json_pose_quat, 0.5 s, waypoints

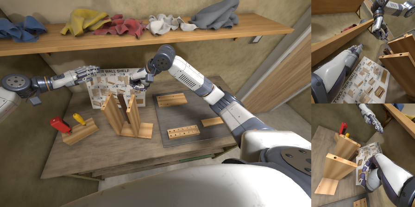R 531 -33 332, 1 7 -100, 55 83 6, 0, tips 17 35 106, 19 54 108, 7 45 66, -10 42 58, -21 41 53. L 594 205 349, 22 -49 -84, -34 77 -54, 29, tips 56 -104 74, 27 -144 97, 4 -153 102, -18 -145 97, -40 -123 85. Base. Head -14 52. Camera 123 -18 736, 60 -15 -79, -24 -97 0
{"right": {"position": [0.531, -0.033, 0.332], "rotation": [0.005, -0.287, -0.957, -0.033], "gripper": 0.000, "thumb": [0.017, 0.035, 0.106], "index": [0.019, 0.054, 0.108], "middle": [0.007, 0.045, 0.066], "ring": [-0.010, 0.042, 0.058], "little": [-0.021, 0.041, 0.053]}, "left": {"position": [0.594, 0.205, 0.349], "rotation": [0.061, -0.199, 0.939, -0.275], "gripper": 0.029, "thumb": [0.056, -0.104, 0.074], "index": [0.027, -0.144, 0.097], "middle": [0.004, -0.153, 0.102], "ring": [-0.018, -0.145, 0.097], "little": [-0.040, -0.123, 0.085]}, "base": [0.000, 0.000, 0.000], "head": [-0.243, 0.908]}

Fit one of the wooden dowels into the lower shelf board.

{"right": {"position": [0.549, 0.077, 0.356], "rotation": [-0.013, -0.281, -0.959, -0.031], "thumb": [0.018, 0.039, 0.104], "index": [0.019, 0.050, 0.106], "middle": [0.007, 0.045, 0.065], "ring": [-0.011, 0.042, 0.057], "little": [-0.021, 0.041, 0.052]}, "left": {"index": [0.027, -0.143, 0.097], "ring": [-0.017, -0.144, 0.098]}, "head": [-0.241, 0.908]}
